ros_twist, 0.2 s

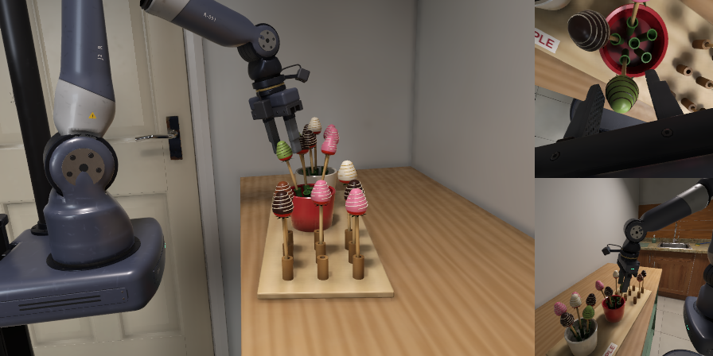R 454 119 194, 22 -2 -97, 55 -82 14, 47. Base. Camera 283 -774 371, 13 96 -26, 99 -15 -5

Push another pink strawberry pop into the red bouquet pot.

twist: {linear: {x: -0.027, y: -0.010, z: 0.105}, angular: {x: 0.00, y: 0.00, z: 0.00}}
gripper: {position: 0.047}
cmd_vel: {linear: {x: 0.000, y: 0.000}, angular: {z: 0.00}}
